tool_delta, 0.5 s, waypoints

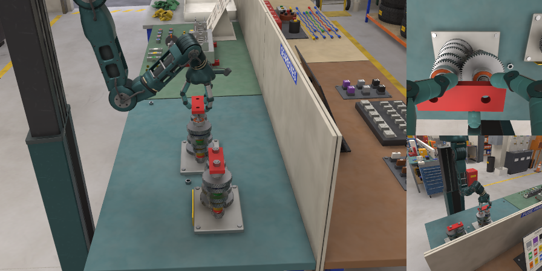R -31 673 1379, -2 100 1, -48 0 -88, 54, tips 0 -33 151, 28 16 151, -34 20 152. Base. Camera 914, -2 50 87, 100 4 0

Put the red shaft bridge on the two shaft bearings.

R501500516501499501485t500505499i493496498m512493497 B500500500
